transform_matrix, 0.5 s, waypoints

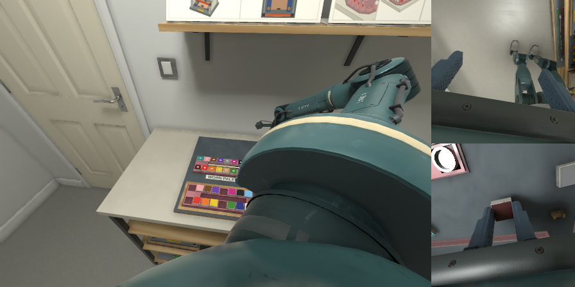R 214 -658 57, 0 0 -100, 53 -85 0, 27. L 347 350 357, 0 0 -100, 0 -100 0, 110. Base. Head -52 41. Camera 81 -66 590, 47 -59 -66, -78 -62 0
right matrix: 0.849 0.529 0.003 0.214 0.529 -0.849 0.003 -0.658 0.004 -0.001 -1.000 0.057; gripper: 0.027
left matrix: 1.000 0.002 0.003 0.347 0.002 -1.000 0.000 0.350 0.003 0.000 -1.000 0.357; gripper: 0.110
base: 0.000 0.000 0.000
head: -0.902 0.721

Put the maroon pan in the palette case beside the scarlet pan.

right matrix: 0.855 0.516 -0.057 0.283 0.518 -0.855 0.021 -0.467 -0.038 -0.047 -0.998 0.063; gripper: 0.000
left matrix: 1.000 0.002 0.002 0.347 0.002 -1.000 0.000 0.350 0.002 0.000 -1.000 0.357
